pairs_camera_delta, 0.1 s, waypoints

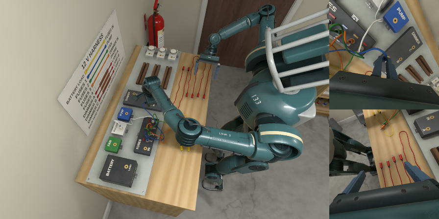R 247 -211 1158, -17 92 35, -96 -24 17, 110. L -93 -39 1052, -17 39 90, -35 -88 32, 13. Base. Camera 1019, 1 -53 -85

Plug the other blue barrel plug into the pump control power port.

R: position x=+0 y=+0 z=+1 rotation rx=-0.2 ry=-0.2 rz=+0.1 | L: position x=-50 y=+3 z=-14 rotation rx=-8.1 ry=-9.6 rz=+16.9 grip=-12 | base forward=-1 left=+0 turn_left=+0.0
